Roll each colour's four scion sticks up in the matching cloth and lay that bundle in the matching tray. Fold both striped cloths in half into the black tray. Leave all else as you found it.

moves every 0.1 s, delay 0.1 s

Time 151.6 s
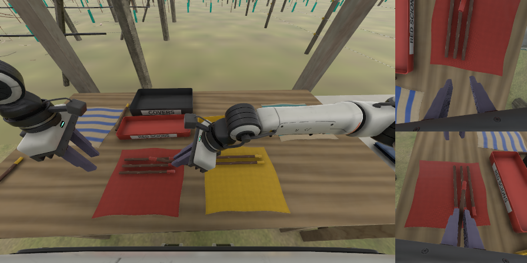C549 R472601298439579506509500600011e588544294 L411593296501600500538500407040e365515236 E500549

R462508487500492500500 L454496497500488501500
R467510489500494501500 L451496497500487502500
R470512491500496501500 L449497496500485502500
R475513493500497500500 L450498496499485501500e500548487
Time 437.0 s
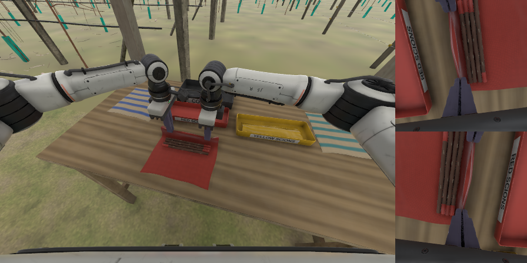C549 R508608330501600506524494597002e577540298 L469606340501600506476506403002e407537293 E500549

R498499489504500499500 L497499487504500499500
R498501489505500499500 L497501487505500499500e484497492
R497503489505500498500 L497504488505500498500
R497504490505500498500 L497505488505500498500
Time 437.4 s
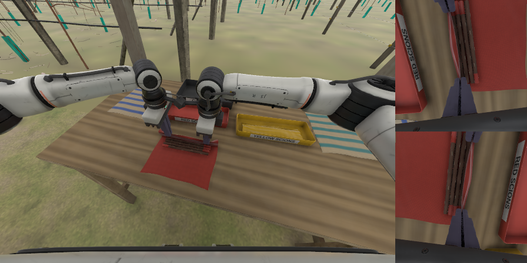C549 R507609326503599514523486596002e578539298 L468608335504599514477514404002e400537290 E500549

R497505491506500498500 L497507489506500499500
R498507491506500499500 L498508490506500499500
R499510493505500499500 L498510492505500499500
R499510495504500499500 L498511495504500499500
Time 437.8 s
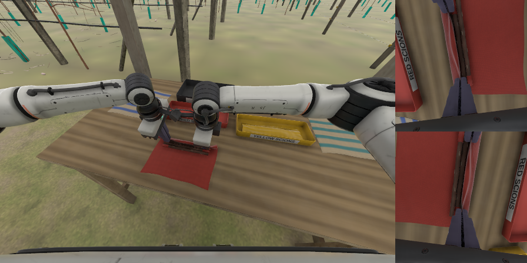C549 R507611323505598521523478595002e578540298 L467611331505598522477522405002e395539286 E500549

R499506497 L499508497502500499500
R500502499
hold
hold
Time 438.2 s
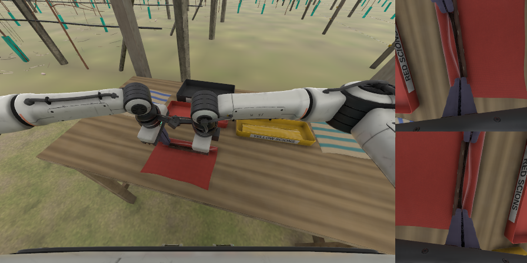C549 R506613322505597523523476594002e577541298 L467613330506597523477524406002e394540285 E500549

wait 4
R501500499
R501500499501500500500
R500500500
hold
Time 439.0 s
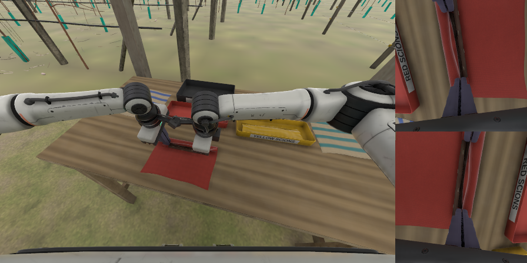C549 R507613322505597524523476594002e577541298 L467613330506597523477524406002e394540285 E500549

R500500500499500500510 L500500501499500500510
R500500501497500500506 L500500501497500501506
R500500501496500501510 L500500501496500501510
R500500501496500501500 L500501501496500501500
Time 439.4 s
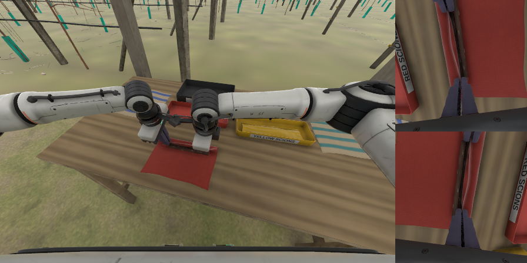C549 R506613322505598520523479595004e578541298 L467613330505598520477520405009e395540286 E500549

R501500501495500501513 L500501500496500501509
R500501500495500501500 L500501500496500501500
R500501500496500501506 L500501500496500501505
R499500500496500501500 L500501499496500501500
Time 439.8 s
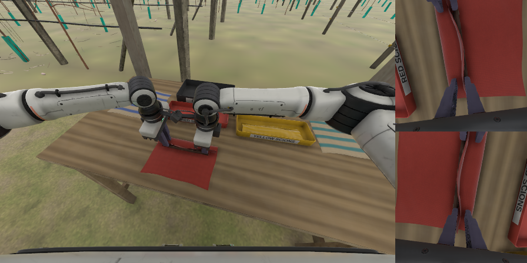C549 R507613322503599513523486596023e578542298 L467613331504599513477514404023e397540288 E500549

R499500499495500502500 L500501498495500502500
R500501498495500502500 L499501499494500502500
R500501497494500502500 L500501499494500502500
R499501497493500501500 L500501498494500501500
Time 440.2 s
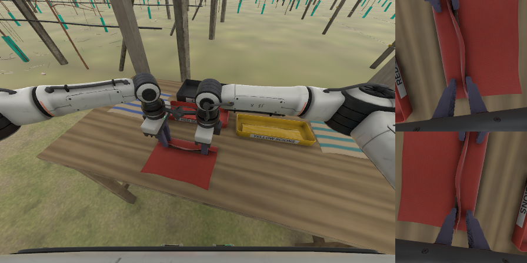C549 R506613321500600503524497597023e578543297 L466614330501600504476504403023e401540290 E500549

R499501497495500501500 L499501497495500501500
R499501495 L499501496
R499500493 L499500493
R498500490 L497500490500500500500
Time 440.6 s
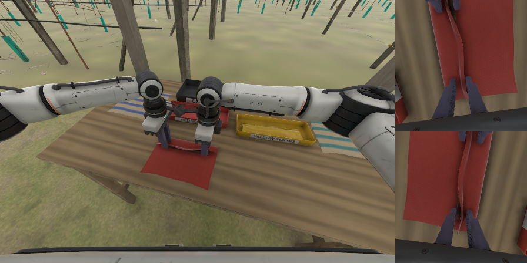C549 R506614318499600500524500597023e578543297 L466614327500600500476500403023e401540290 E500549

R497500487 L497500488
R497500486 L497500488
R497501488 L497501488
R497502489 L497502489e495496497
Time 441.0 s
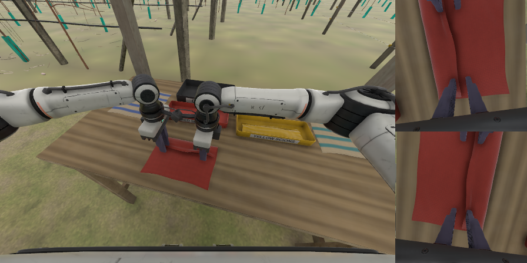C549 R505614313500600501524499597023e578544297 L465614323500600500476500403023e398540288 E500549

R497504490 L497504490e495497497
R497506490 L498505491
R497505489499500500500 L498505489
R497501487 L497501487
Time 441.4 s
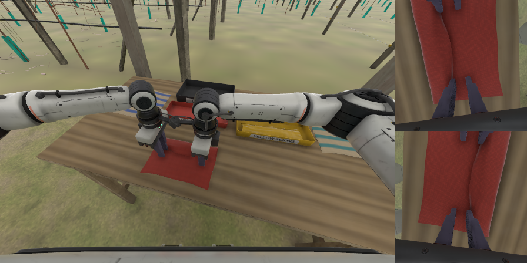C549 R503616309500600500524500597023e578545297 L464616318500600500476500403023e396540286 E500549

R496497484 L495497485
R495494480 L495494482
R495492478 L495492479
R494490476 L495491477
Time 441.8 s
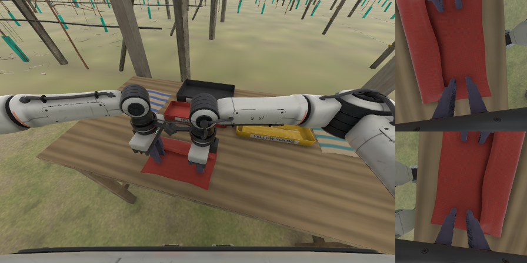C549 R501613299500600500524500597023e577545298 L461613309500600501476501403023e391539283 E500549

R493493475 L494493476
R494498477 L494498477
R496502483 L496501483
L498502492
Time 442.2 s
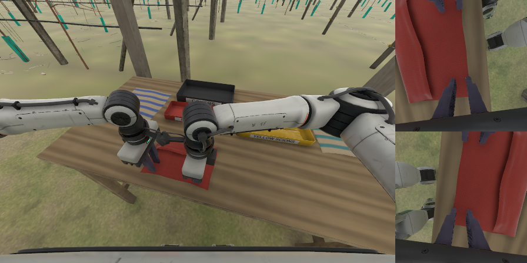C549 R499612291500600500524500597023e574544298 L459612301500600501477501403023e387539280 E500549

hold
R500500500
hold
R500503501 L500503501
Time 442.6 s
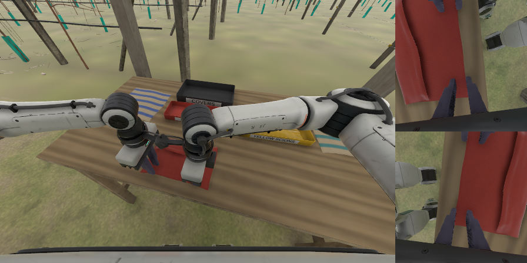C549 R499612290500600500524500597023e574545298 L459612300500600500476500403023e387539280 E500549

R501510503 L501510503
R501513503 L501513504
R501510502 L501510502
R500506501 L500506501
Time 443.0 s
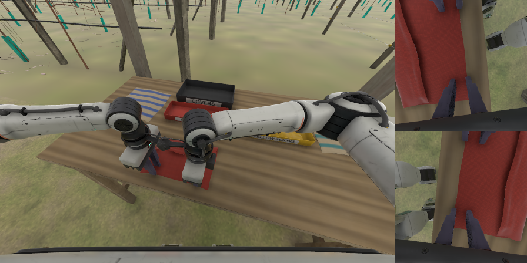C549 R499617291500600500524500597023e574547298 L459617301500600500476500403023e388541280 E500549

R500504500 L500504500
L500502500
R500501500
R500501500500500500496 L500502500500500500496
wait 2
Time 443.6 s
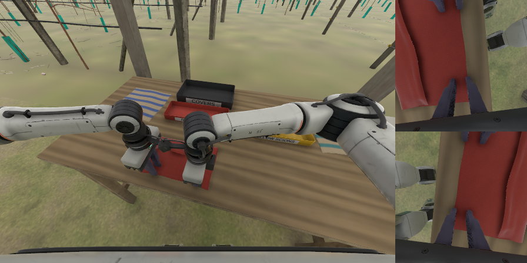C549 R499618291500600500524500597019e574547298 L460618302500600500476500403020e388542280 E500549

hold
hold
hold
R500501500500500500497 L500502500500500500496
hold
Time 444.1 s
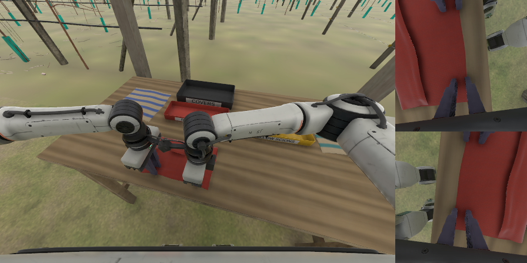C549 R499618291500600500524500597016e574547298 L460618302500600500476500403015e388542281 E500549

R500501501500500500496 L500502501500500500497
hold
R501501502500500500497 L500502501500500500497
R501501503 L500502502
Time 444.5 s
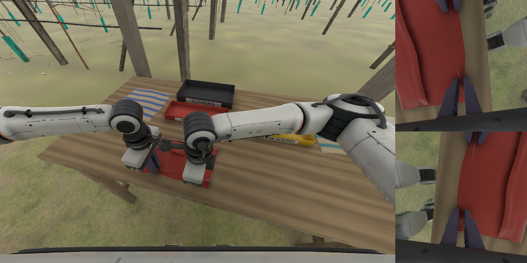C549 R499618292499600500524500597009e574547298 L460618302500600500476500403009e388542281 E500549

R501502503500500500497 L500502503500500500497
R501501503 L500502503
R501501503500500499504 L500502503
R501501503 L500502503
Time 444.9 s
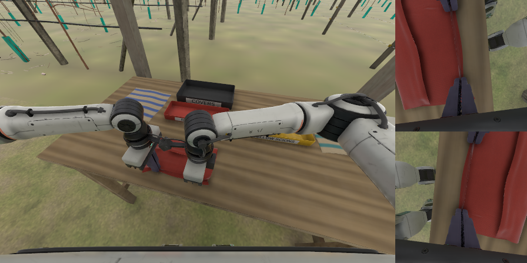C549 R499618293500600500524500597002e574547298 L460618303500600500476500403003e388542281 E500549

R501501503500500500495 L500502503500500500495
R501501503 L500502503
hold
R501501502 L500502502
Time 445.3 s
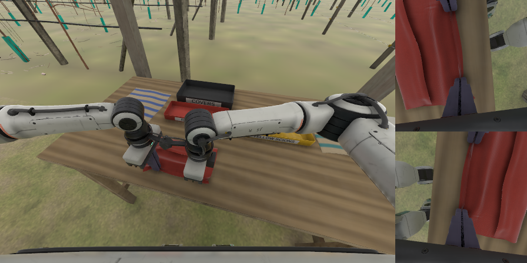C549 R499618293500600500524500597002e575547298 L460618303500600500476500403002e389542281 E500549

hold
L500502502
hold
hold
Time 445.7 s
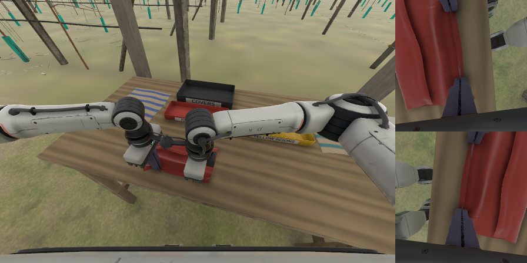C549 R500618294499600500524500597002e575547298 L460618304500600500476500403002e389542281 E500549

hold
R500491501 L500492501
R500481501 L500482501e498487500
R501477501e500484502 L500477501e499486499
R501477502 L501478503
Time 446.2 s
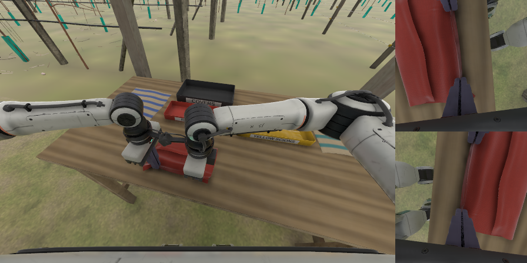C549 R500611294500600500524500597002e575543298 L460611304500600500476500403002e389538281 E500549

R502478507 L502480508
R503480512 L503481511
R504481514 L503482513
R504483515 L503484515
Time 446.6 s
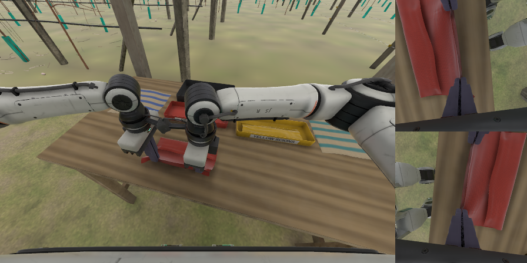C549 R501603298500600500524500597002e576538298 L461604308500600500476500403002e391535283 E500549

R504485518 L504486517
R505487519 L504487518
R505489520 L504490519
R505491521 L505492520
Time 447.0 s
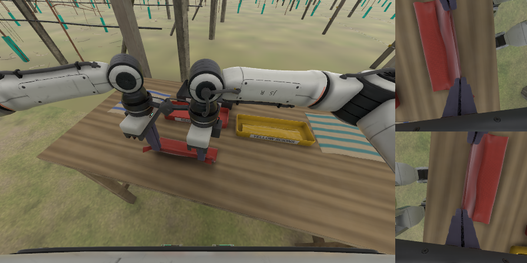C549 R503596306499600500524501597002e577535298 L463598315500600500476500403002e395532286 E500549

R506495522 L505495521
R506498522499500500500 L505497521500500501500
R506500522498500500500 L505500521498500501500
R506502522497500500500 L505502521497500501500e517496509
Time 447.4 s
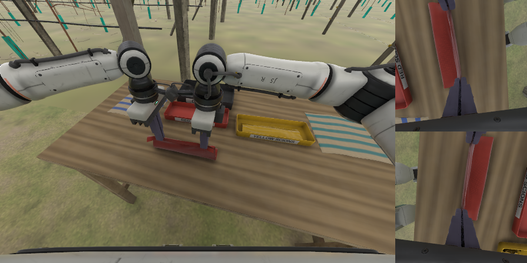C549 R505594317499600498524503597002e578534298 L465596326499600498476498403002e401532290 E500549

R505504521496500501500 L505504520496500501500e518498509
R505505520496500501500 L504505519496500501500
R505508520496500501500 L504509518496500501500
R505512519495500501500 L504511517496500502500
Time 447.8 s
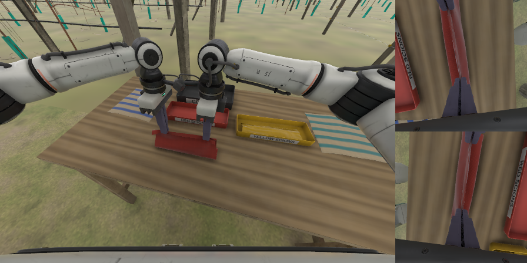C549 R508597326498600491523510597002e576536298 L468598334498600491476491403002e410533294 E500549

R504514517496500501500 L503513516496500502500
R504516515496500501500 L503515515496500501500
R503518513496500501500 L503517512496500501500
R503520511497500501500 L502519510497500501500
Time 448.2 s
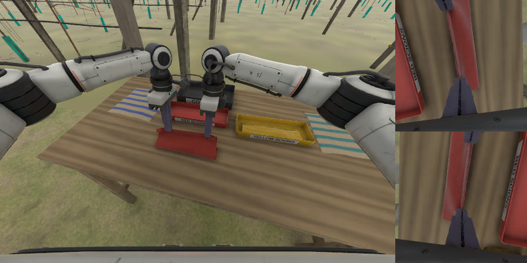C549 R509603332496599484523516596002e572540299 L469604340497599484476484404002e420536297 E500549

R503521508498500501500 L502520508498500501500
R502520506498500501500 L501519505498500501500
R500518503500500500500 L500516503
R500514501 L500513501502500500500
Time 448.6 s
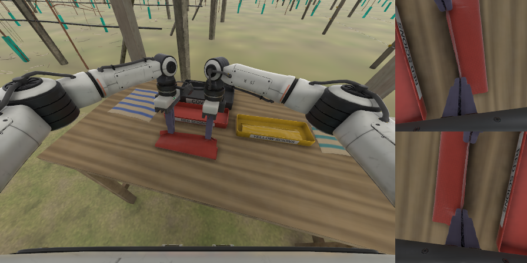C549 R510612335495598480523520595002e570545299 L470612343495598480477480405002e426541298 E500549

R500510498502500499500 L500510499
R500507497 L499507498502500499500
R500504498501500500500 L500504498
L500502499
